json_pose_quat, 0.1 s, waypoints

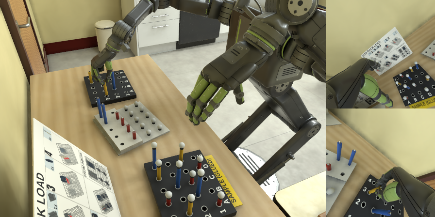R 616 -243 102, -1 0 -100, 100 1 -1, 4, tips 15 37 124, 24 54 126, 7 57 126, -10 41 61, -22 40 55. L 477 370 360, 0 0 -100, -100 0 0, 96, tips 15 12 123, 21 -106 124, 4 -106 125, -13 -107 122, -28 -104 102. Base. Camera 736 717 678, -30 -73 -61, -93 38 0
{"right": {"position": [0.616, -0.243, 0.102], "rotation": [0.003, -0.703, -0.712, 0.002], "gripper": 0.004, "thumb": [0.015, 0.037, 0.124], "index": [0.024, 0.054, 0.126], "middle": [0.007, 0.057, 0.126], "ring": [-0.010, 0.041, 0.061], "little": [-0.022, 0.040, 0.055]}, "left": {"position": [0.477, 0.370, 0.360], "rotation": [0.001, 0.707, -0.707, -0.001], "gripper": 0.096, "thumb": [0.015, 0.012, 0.123], "index": [0.021, -0.106, 0.124], "middle": [0.004, -0.106, 0.125], "ring": [-0.013, -0.107, 0.122], "little": [-0.028, -0.104, 0.102]}, "base": [0.000, 0.000, 0.000]}

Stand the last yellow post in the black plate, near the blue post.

{"right": {"position": [0.616, -0.242, 0.102], "gripper": 0.000, "thumb": [0.016, 0.042, 0.123], "index": [0.024, 0.052, 0.125], "middle": [0.006, 0.054, 0.124], "little": [-0.021, 0.040, 0.055]}, "left": {"position": [0.477, 0.369, 0.360], "rotation": [0.000, 0.707, -0.707, -0.001]}}
